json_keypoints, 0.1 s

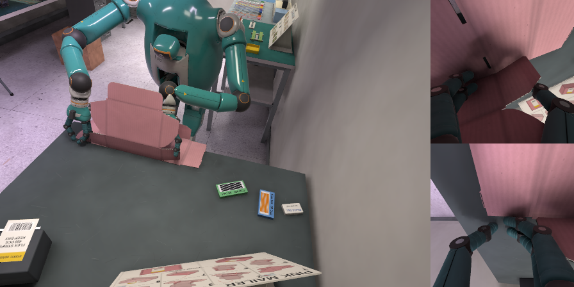R 583 -167 819, 33 -6 -94, -13 99 -10, 11, tips 0 -16 146, 12 10 144, -12 15 147. L 504 188 843, 55 22 -81, 10 94 33, 89, tips 0 53 146, 12 -56 146, -12 -51 146. Base. Camera 1112 539 1558, -71 -18 -68, -35 93 12
{"right": {"points": [543.9, -159.6, 932.0, 585.4, -182.2, 820.5, 581.4, -151.1, 817.2], "thumb": [0.0, -16.2, 145.7], "index": [11.5, 9.7, 144.1], "middle": [-11.5, 15.0, 147.2]}, "left": {"points": [438.5, 160.7, 939.8, 509.2, 239.0, 860.6, 498.7, 136.2, 825.0], "thumb": [0.0, 52.6, 145.7], "index": [11.5, -56.2, 146.1], "middle": [-11.5, -51.5, 146.3]}, "base": [0.0, 0.0, 0.000]}

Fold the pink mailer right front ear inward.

{"right": {"points": [533.0, -163.9, 918.6, 572.2, -191.3, 806.9, 568.2, -154.3, 802.7], "thumb": [0.0, -16.7, 145.7], "index": [11.5, 22.7, 150.1], "middle": [-11.5, 15.7, 146.5]}, "left": {"points": [440.1, 159.2, 931.0, 510.1, 242.0, 854.4, 500.3, 135.8, 815.0], "thumb": [0.0, 52.5, 145.9], "index": [11.5, -64.2, 145.1], "middle": [-11.5, -51.7, 146.3]}, "base": [-0.1, 0.0, 0.000]}
